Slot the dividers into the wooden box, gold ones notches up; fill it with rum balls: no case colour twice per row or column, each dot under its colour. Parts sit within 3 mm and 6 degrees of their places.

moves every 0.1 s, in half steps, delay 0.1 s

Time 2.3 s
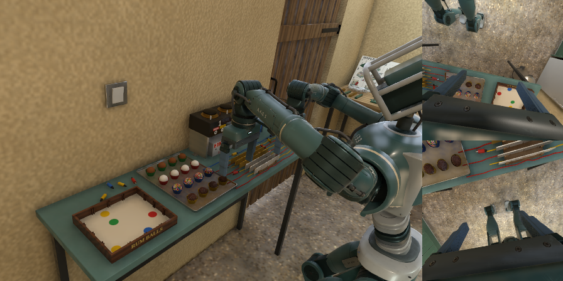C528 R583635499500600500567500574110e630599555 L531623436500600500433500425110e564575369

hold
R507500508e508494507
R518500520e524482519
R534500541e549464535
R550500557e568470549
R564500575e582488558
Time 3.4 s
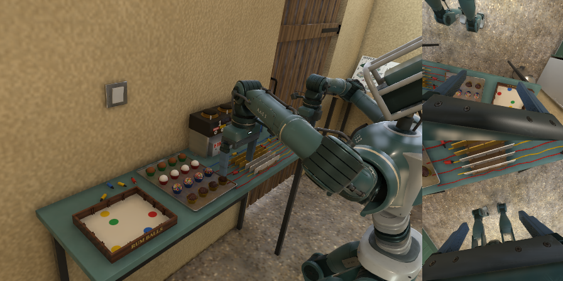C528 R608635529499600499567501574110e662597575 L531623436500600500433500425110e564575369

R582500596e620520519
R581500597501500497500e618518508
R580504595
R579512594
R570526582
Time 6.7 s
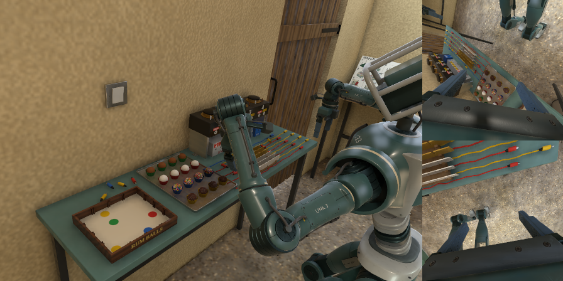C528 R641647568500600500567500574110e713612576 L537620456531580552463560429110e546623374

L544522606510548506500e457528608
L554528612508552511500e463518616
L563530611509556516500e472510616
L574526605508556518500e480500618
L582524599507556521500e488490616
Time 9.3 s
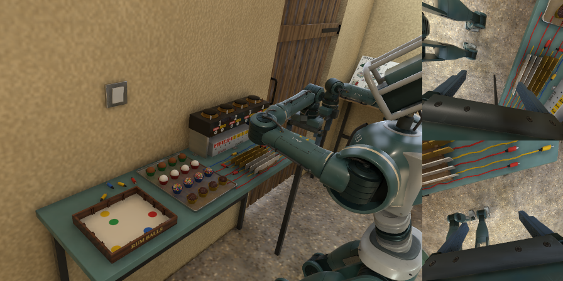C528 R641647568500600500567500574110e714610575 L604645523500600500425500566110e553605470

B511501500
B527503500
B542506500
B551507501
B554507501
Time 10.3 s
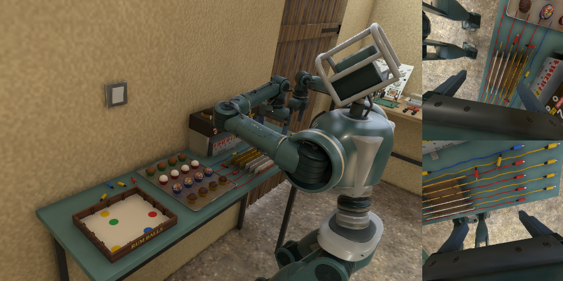C528 R612648588501600499567500574110e686610595 L576646542500600500424500566110e525606489

hold
hold
hold
hold
L486500512500500500460e497488495
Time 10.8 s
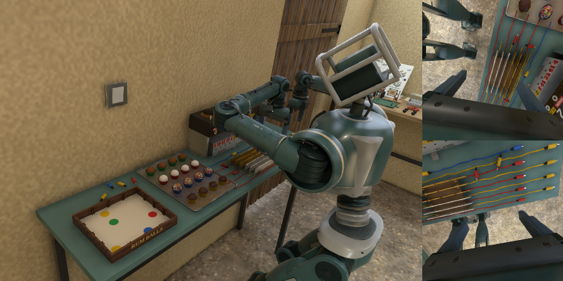C528 R613647587500600500567500574110e686610595 L577645542500600500424500566110e525606489

L470502528500500500460e499476494
L447506549500500500460e502486499
L431518565500500500460e507502508
L425548571500500500460
L429578566502500499460
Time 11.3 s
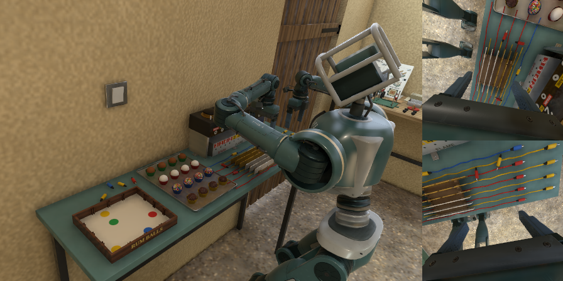C528 R613647587500600500567500574110e686610595 L566647551500600500424500566083e525603489

L449598548502500499460
L471602527500500500460
L490582510501500502460
L497556504501500502468
L501528502
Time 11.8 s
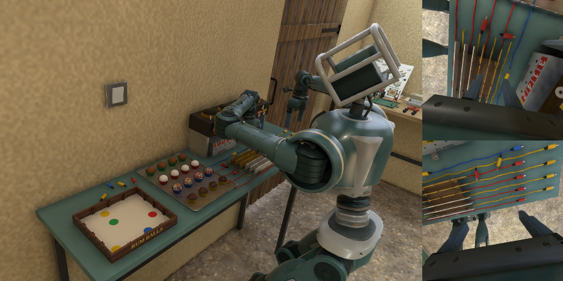C528 R613647587500600500567500574110e686610595 L554670562500600500425500566038e527616492

L500510500
L500500500
hold
hold
L497514504
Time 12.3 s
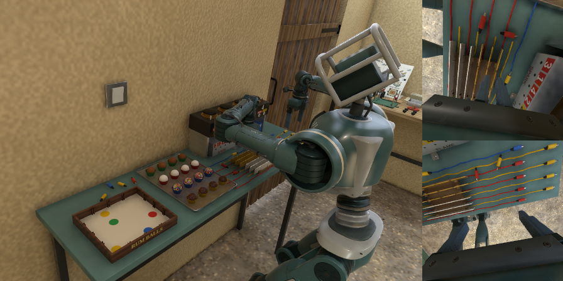C528 R613647587500600500567500574110e686610595 L554674562500600500425500566015e527618492

L494528506502502499500e502506504
L495542507
L492546507501502502500
L496544505
L499532503
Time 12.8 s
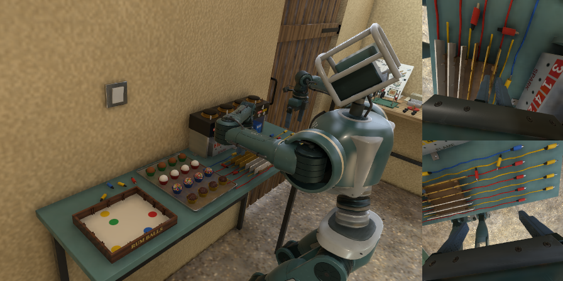C528 R613647587500600500567500574110e686610595 L553683563499600501426499567015e528621492

L500518500
hold
hold
hold
L500500500500500500494
hold
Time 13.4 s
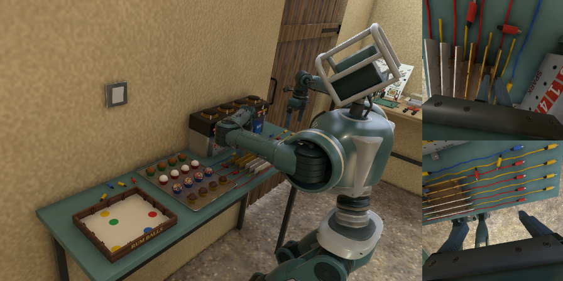C528 R613647587500600500567500574110e686610595 L553686563499600501426499567014e528623492

L500500500500500500496
L502500499500500500497
hold
L500500500
L500490500500500500497
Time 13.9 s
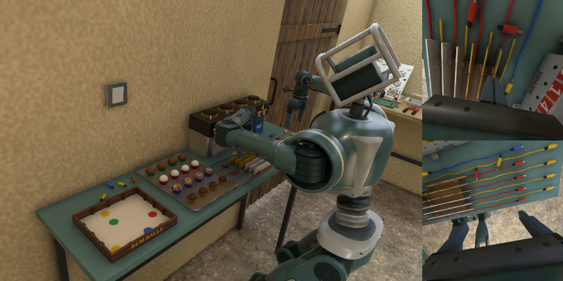C528 R613647587500600500567500574110e686610595 L553686563499600501426499567002e528623492

L500472500
L494450489
L485430472500496500500
L468436442500488500500
L450462409500480500500e431480412
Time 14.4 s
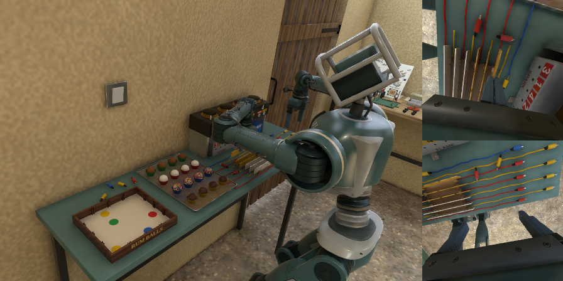C528 R613647587500600500567500574110e686610595 L551674559499600501424499565001e525619490

L436486387500474500500e426488390
L431498378500470500500e434496379
L429504379499466498500e445498375
L427502383499462498500
L426502385500456500500
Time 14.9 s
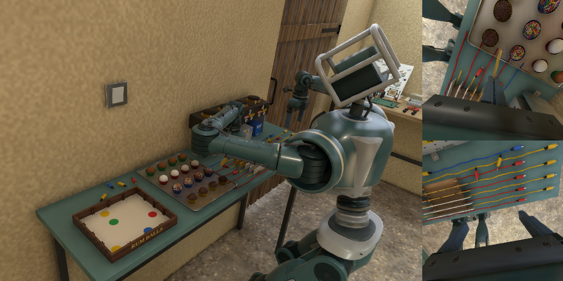C528 R613647587500600500567500574110e686611595 L534671529499600502410499543001e508615461

L424502391498450501500
L426502402498446501500
L429502416500446500500
L435502426500448500500e508492414
L438502433499448498500e511492428
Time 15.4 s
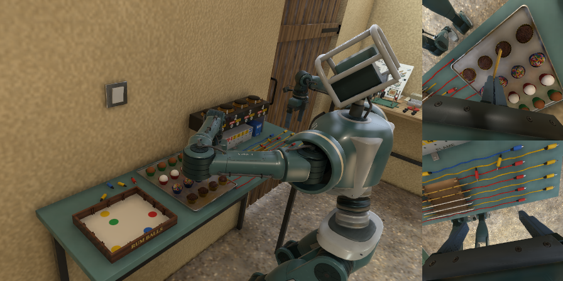C528 R613647587500600500567500574110e686611595 L514671503498600502400498497001e505616430

L441500441500448500500
L443500447500448500500
L445500453500448500500
L447500458500446500500
L448500463500446500500
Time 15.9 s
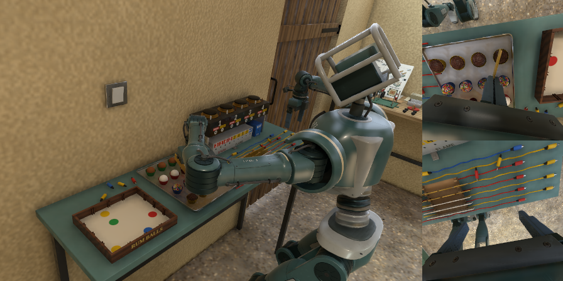C528 R613647587500600500567500574110e686610595 L499672488498600501413499450001e508616414

L449500464500448500500
L450500468501448502500
L452500471499448503500
L453500473500448500500
L454500475500448500500
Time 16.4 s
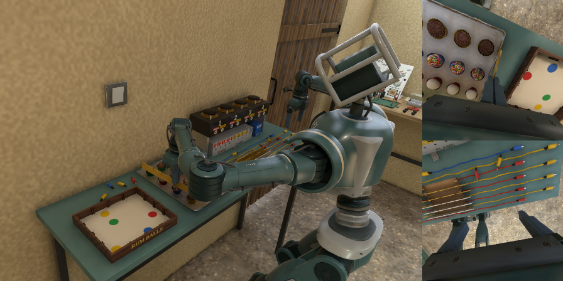C528 R613647587500600500567500574110e686610595 L485671479497600500447498415001e510616408

L455500477501448502500e502494495
L454500478501448502500e501492497
L453500476500448500500
L455500477500448500500
L455500477500448500500
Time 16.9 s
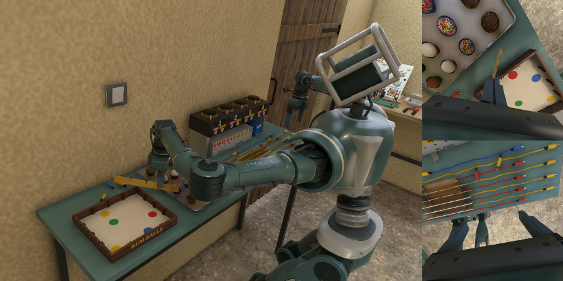C528 R613647587500600500567500574110e686610595 L473672472497600499494499400001e510615407

L455500477501448502500
L455500477501448502500
L454500475500448500500
L454500475500448500500
L454500478501448502500
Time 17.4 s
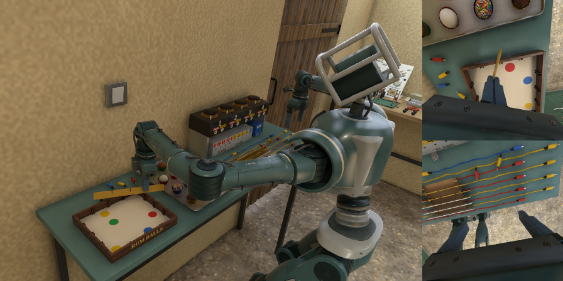C528 R613647587500600500567500574110e686610595 L461672466498600498542499409001e510616408

L456500478501450502500
L462500480500454500500
L471508484500466500500
L485524493500484500500e496502509
L495526498500494500500e499498503
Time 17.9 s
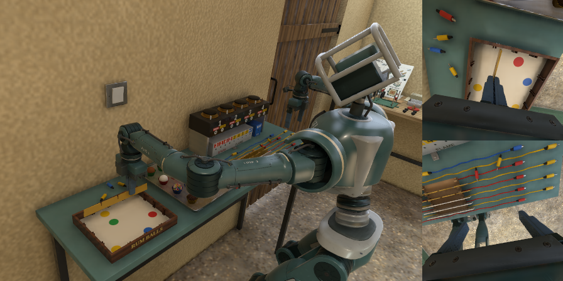C528 R613647587500600500567500574110e686610595 L451673460498600497574500432001e508616412

L498514501
hold
hold
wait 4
L498502501
L497504504498502501500
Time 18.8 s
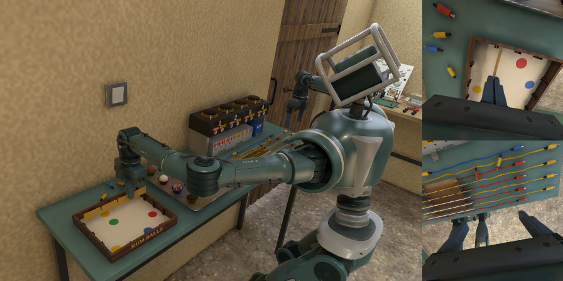C528 R613647587500600500567500574110e686610595 L450676460498600497575500433001e508616412

L498506505
L498506505
L497506504
L496506505501502502500
L497508504
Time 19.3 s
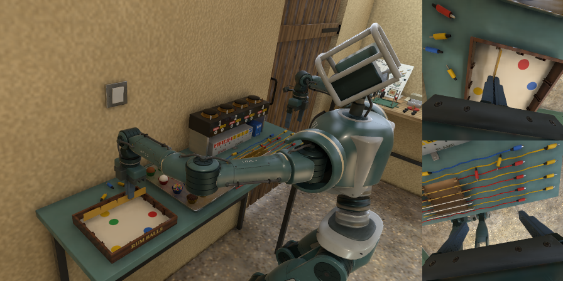C528 R613647587500600500567500574110e686610595 L450677462497600497574500433001e508617414

L499510503
L501510502
L501506502
L503506501
L503506501
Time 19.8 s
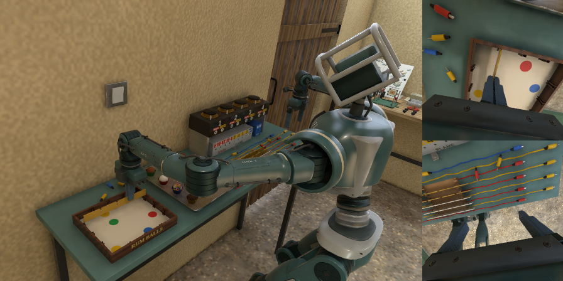C528 R613647587500600500567500574110e686610595 L450679462497600497573500432001e508617414

L501508502
L501510502501500497500
L501510502
L500506500502500499500
L500506500504500498500
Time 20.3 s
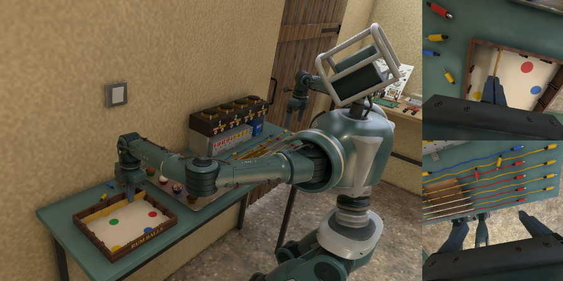C528 R613647587500600500567500574110e686610595 L450681462498600497574500432001e508618415

L499506498
L499508498
L500510500
L500510500
L500510500
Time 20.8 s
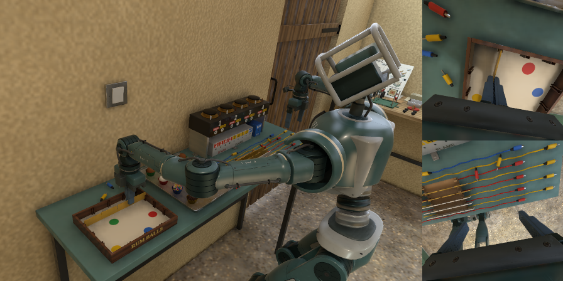C528 R613647587500600500567500574110e686610595 L450684462498600499574500432001e508619415

L500512500502500499500
L500512500
L499510498
L500510500
L500510500499500498500
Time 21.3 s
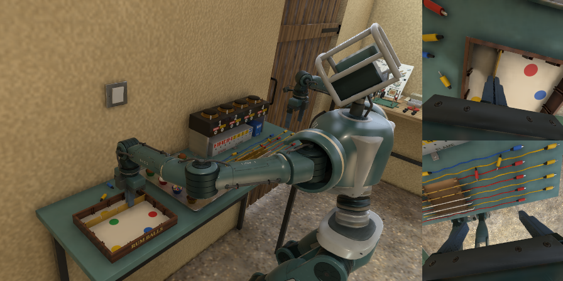C528 R613647587500600500567500574110e686610595 L450686462498600500574501432001e508620415

hold
hold
L500502500
hold
hold
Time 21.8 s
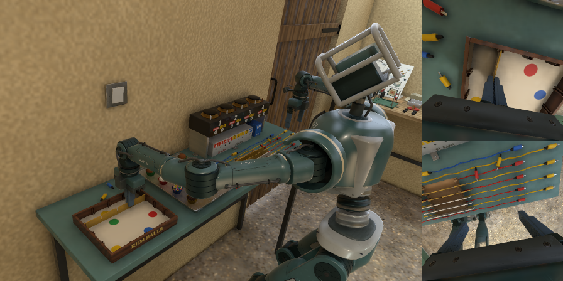C528 R613647587500600500567500574110e686610595 L450686462499600499574500432001e508620415

hold
hold
hold
L501502497500500500513
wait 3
L501494502
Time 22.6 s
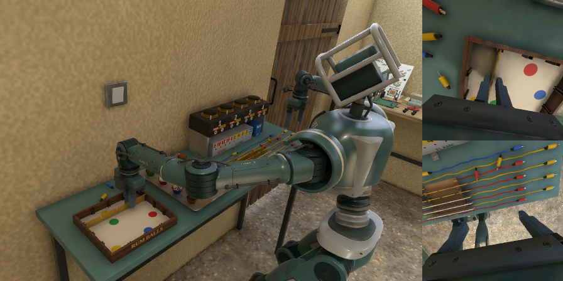C528 R613647587500600500567500574110e686610595 L450686462499600499574500432014e508620415

L500478500
L505462504500504500500
L519450517500516500500
L535452531500530500500
L549466544500542500500
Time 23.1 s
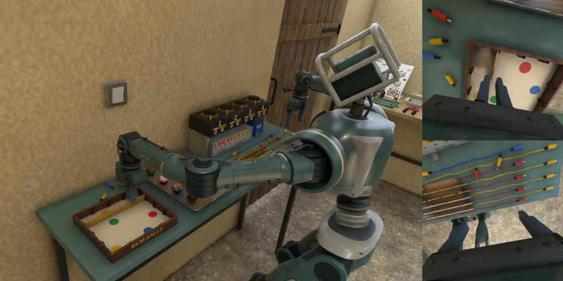C528 R613647587500600500567500574110e686610595 L452679464499600499570500429014e508618414

L557486551500548500500
L561496553500550500500
L561500553500550500500
L561500553500550500500e494492515
L561500553499550498500e494494519
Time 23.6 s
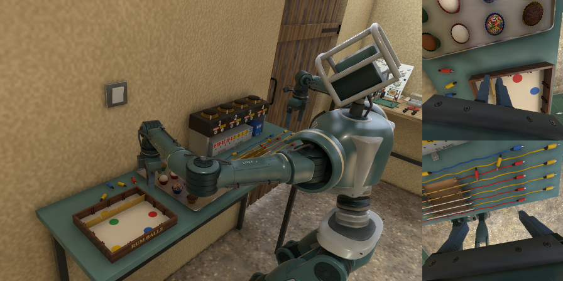C528 R613647587500600500567500574110e686610595 L466674477498600500534500406014e508617414

L559500554500550500500e493500524
L560502556500550500500e494504526
L559500554500552500500e493502529
L561500553500552500500e492500536
L561500553499550498500e493500533
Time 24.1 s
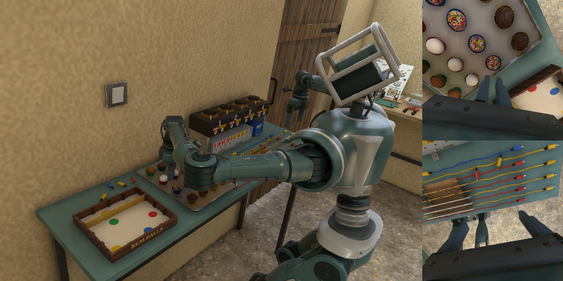C528 R613647587500600500567500574110e686610595 L483675492498600500487500401014e506617420

L559500554499550498500
L559500554500550500500
L560498556500550500500
L561500553500550500500
L561500553500550500500
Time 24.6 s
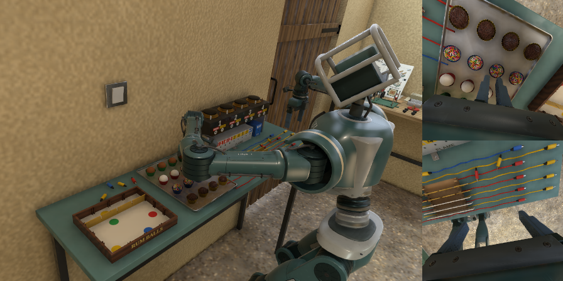C528 R613647587500600500567500574110e686611595 L499674506499600500443499418014e504617432

L559500554500550500500
L559500554500550500500e503498555
L561500553500550500500e506498561
L561502553500550500500e509500561
L559502554499550498500e511502562
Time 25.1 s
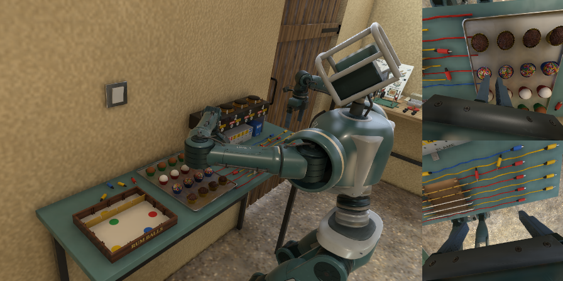C528 R613647587500600500567500574110e686610595 L515674521498600500412499453014e505617447

L559500554501550497500e514496563
L561500553502550499500
L561498553501550502500
L561498553500550500500
L559500554500550500500
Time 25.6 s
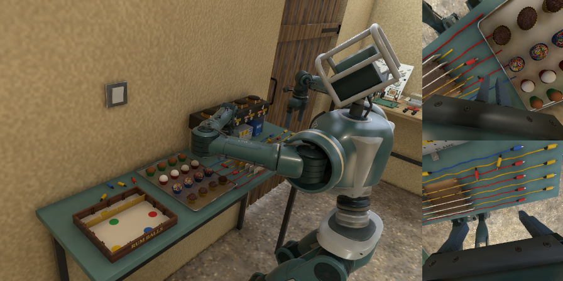C528 R613647587500600500567500574110e686610595 L532675536499600500400499499014e509617464

L559500554500550500500
L562500555500550500500
L562500555502550499500
L558500552502548499500
L553500546500544500500e539490551
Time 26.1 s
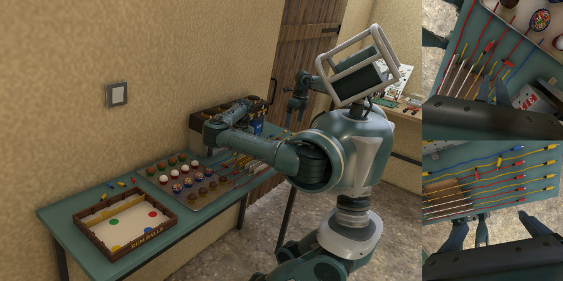C528 R613647587500600500567500574110e686610595 L548675551499600500410499544014e518618481

Re500496500 L543504538500536500500e535492543
L525514525501522502500e521504522
L510520510502510499500
L504516503
hold
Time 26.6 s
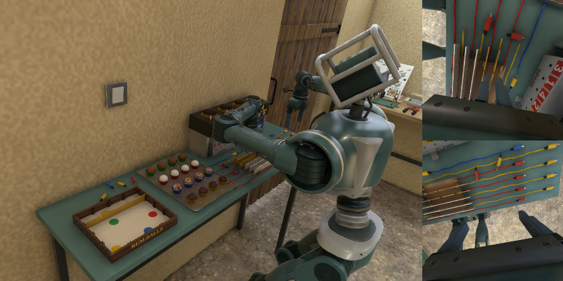C528 R613647587500600500567500574110e686611595 L557677559499600500426499567014e526619491

hold
hold
hold
L498518501
L499534503498502501500
L501542502
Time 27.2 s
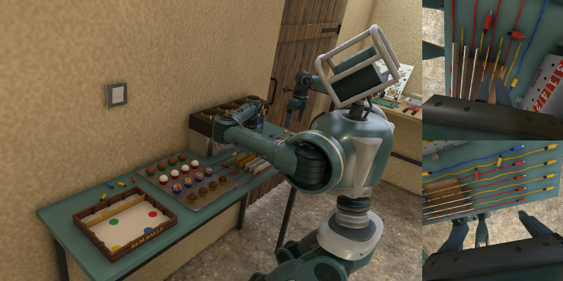C528 R613647587500600500567500574110e686611595 L557679559500600501426499567014e526620491

L501536502500500500500
L500522500
hold
hold
hold
